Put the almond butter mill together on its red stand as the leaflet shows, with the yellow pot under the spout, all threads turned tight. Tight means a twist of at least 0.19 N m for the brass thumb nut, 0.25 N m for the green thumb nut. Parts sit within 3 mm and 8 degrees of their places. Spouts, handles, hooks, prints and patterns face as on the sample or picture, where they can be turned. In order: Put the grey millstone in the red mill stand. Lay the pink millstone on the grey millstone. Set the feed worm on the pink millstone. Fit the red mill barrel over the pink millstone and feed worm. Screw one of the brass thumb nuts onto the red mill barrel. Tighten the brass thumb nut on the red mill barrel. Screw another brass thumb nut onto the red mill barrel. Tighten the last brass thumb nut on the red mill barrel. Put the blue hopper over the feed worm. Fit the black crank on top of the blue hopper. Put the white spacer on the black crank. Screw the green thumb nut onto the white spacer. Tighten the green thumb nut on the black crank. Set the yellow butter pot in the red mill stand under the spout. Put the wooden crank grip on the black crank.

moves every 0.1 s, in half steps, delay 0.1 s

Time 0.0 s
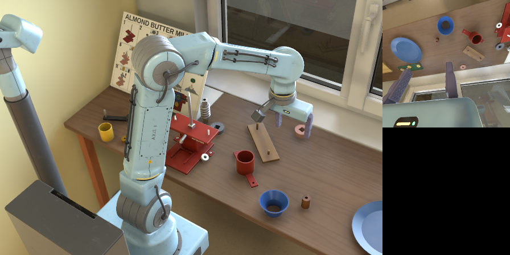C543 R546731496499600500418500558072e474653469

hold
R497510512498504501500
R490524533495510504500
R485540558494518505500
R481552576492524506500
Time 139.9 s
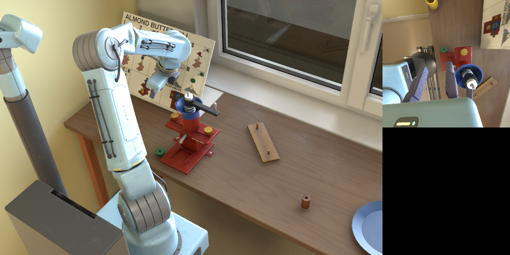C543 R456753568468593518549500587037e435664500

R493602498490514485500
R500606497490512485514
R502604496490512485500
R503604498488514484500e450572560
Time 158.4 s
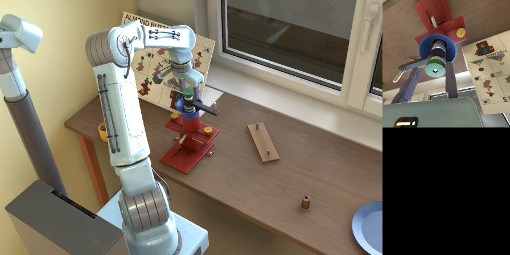C543 R478759573500600500421500562053e439672512

R495498481500384500500
R498500478500384500500
R502500480500386500500e533482477
R506500482500388500500e531486481
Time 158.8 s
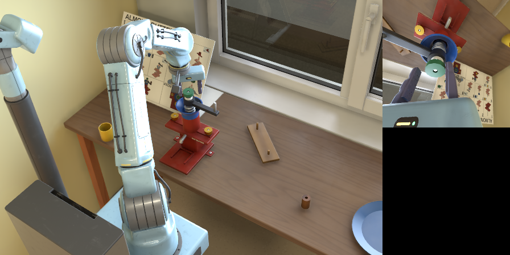C543 R477759569500600499402500479053e448666506

R510500484500388500500e535488483
R514500486500394500460e536490484
R512500493500424500460e525494490
R507500499500462500460
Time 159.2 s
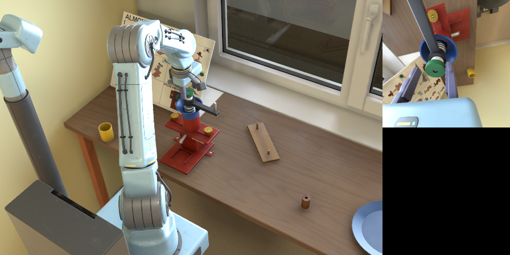C543 R479759566500600499447499415049e455664502

R498498507500524500460
R490498510500582500490
R488498514500608500490
R490500516500612500490e461512518
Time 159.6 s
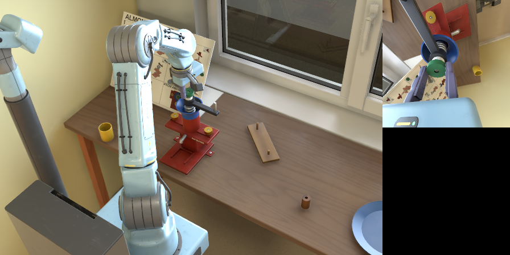C543 R479759567500600499424499435035e454664503

R494500518500614500500e458516521
R498500520500616500500e459518522
R502500519500620500500e459522525
R506500518500620500500e460524527
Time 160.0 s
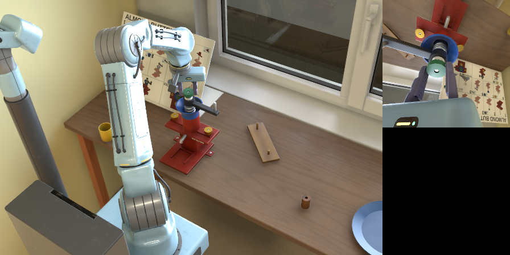C543 R478759570500600499401500514035e446667507

R510500515500620500500e461526528
R513500513500620500500e461528528
R516500510500620500500e461532528
R518500506500618500500e461534528
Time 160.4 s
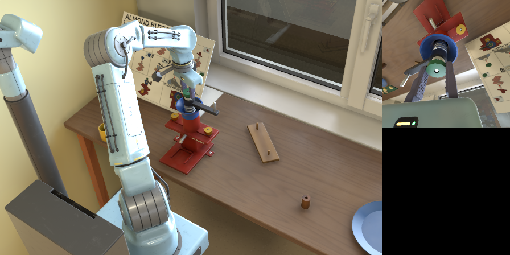C543 R480759574500600499449500586035e438673513

R520500502500618500500e461536528
R519500498500618500500e461538528
R518500494499616498500e461542528
R517500489499618498500e461544528
